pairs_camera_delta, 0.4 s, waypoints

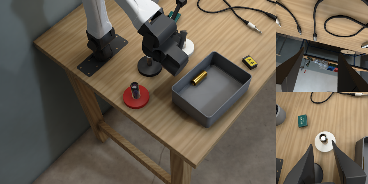R 122 -189 1024, 39 -16 91, 88 35 -31, 42. L 452 -471 1196, 51 82 26, 73 -57 38, 75. Camera 899, -9 -54 -83

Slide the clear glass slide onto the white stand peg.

R: position x=-1 y=-1 z=-4 rotation rx=-0.8 ry=-0.4 rz=+0.2 | L: position x=+0 y=+0 z=+0
